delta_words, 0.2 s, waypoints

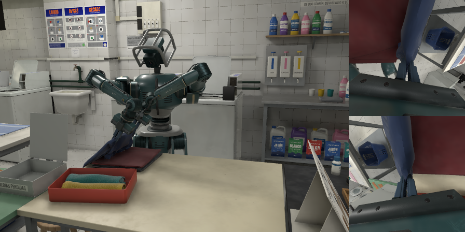R -301 432 1451, -51 84 18, 80 54 -27, 5. L -237 433 1626, -52 84 16, -80 -54 25, 7. Base. Camera 1397, 0 22 98, 100 2 0

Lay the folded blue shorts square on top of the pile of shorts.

R right 8 down 5 near 3 tipaway 0 close 1 L right 8 down 5 near 3 tipaway 0 close 1 B500500500
